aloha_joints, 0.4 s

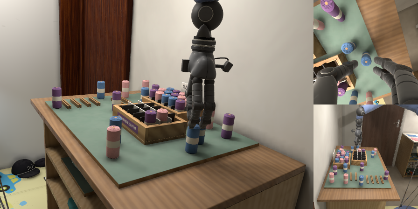R joints 108 40 -125 100 -66 9 -114, 783 -299 116, 0 -1 -100, -15 -99 1, 41, tips 0 -32 177, 15 31 178, -15 31 178. Torso joints 716. Base. Camera 479 -918 339, 29 92 -28, 96 -28 8
[1.889, 0.700, -2.183, 1.744, -1.146, 0.163, -1.985, 0.27, 0.000, -0.032, 0.177, 0.015, 0.031, 0.178, -0.015, 0.031, 0.178, 0.716, 0.000, 0.000, 0.000]

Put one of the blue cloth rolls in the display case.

[1.858, 0.699, -2.185, 1.734, -1.123, 0.141, -1.989, 0.15, 0.000, -0.022, 0.177, 0.015, 0.021, 0.178, -0.015, 0.024, 0.178, 0.716, 0.000, 0.000, 0.000]
